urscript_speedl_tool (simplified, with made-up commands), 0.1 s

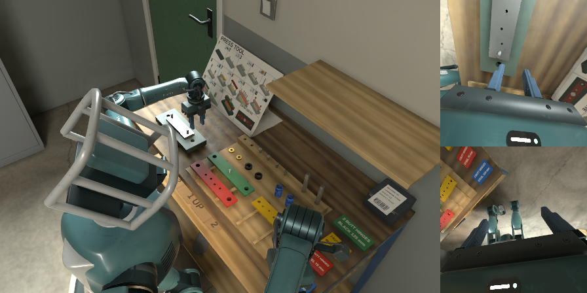R 137 718 322, 0 100 0, 14 0 -99, 110. L -93 965 1091, -1 100 0, 81 1 59, 38. Base. Camera 1055, 0 71 70, 100 0 0

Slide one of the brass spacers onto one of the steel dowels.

right: speedl(in_tool([0.000, 0.000, 0.000, 0.00, 0.00, 0.00]), a=5)
right: rq_move(0)
left: speedl(in_tool([-0.197, 0.095, 0.003, 0.00, 0.00, 0.00]), a=5)
left: rq_move(175)
set_base([0.000, 0.000, 0.00])
